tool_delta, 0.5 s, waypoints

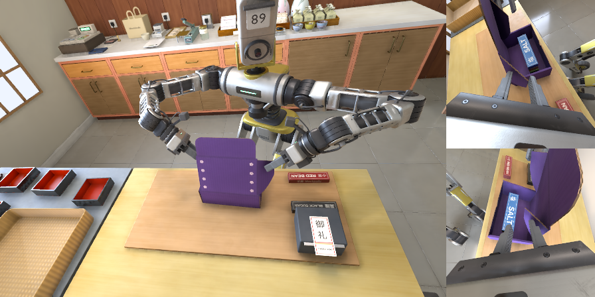R -144 525 537, 69 68 -25, 9 -42 -90, 34. L 84 525 473, -72 68 15, 55 41 73, 34. Base. Camera 700, -9 67 73, 99 13 0

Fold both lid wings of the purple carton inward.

R493496492501500500500 L493501493500500499499
